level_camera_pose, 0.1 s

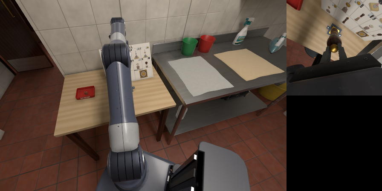R -138 467 725, 0 100 0, 40 0 92, 25. Camera 745, 0 75 66, 100 0 0
R465617431500600500540500592025

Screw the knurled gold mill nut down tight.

R465617431500600500577500563000
